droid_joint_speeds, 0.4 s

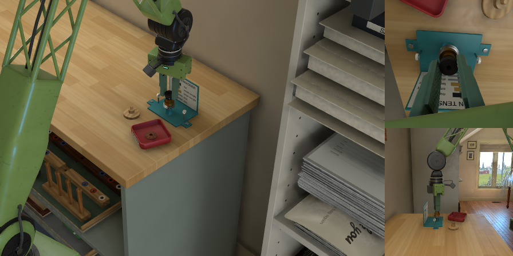R joints 5 25 121 1 34 169, 684 -54 61, 0 1 -100, -9 100 1, 25. Torso joints 470. Camera -538 -833 1130, 67 39 -63, 52 -86 3

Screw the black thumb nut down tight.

[0.00, 0.00, 0.00, 0.00, 0.01, -0.48, 0.62, 0.000]
